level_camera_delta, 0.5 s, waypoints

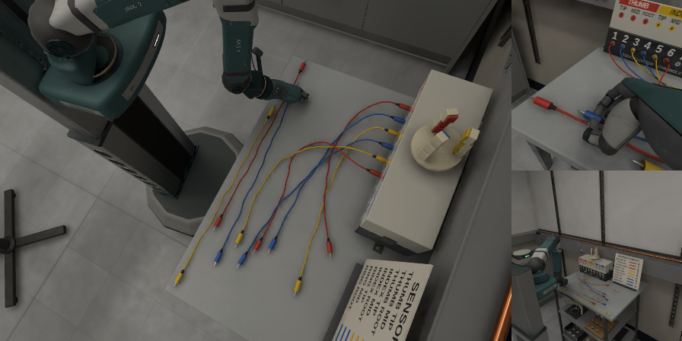R -5 949 556, 21 88 42, 89 0 -45, 1, tips 20 33 105, 19 55 108, 7 44 71. Base. Camera 945, -13 94 31, 99 13 0

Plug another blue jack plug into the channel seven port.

R501503499500500500499t501519490i505479485m500500495
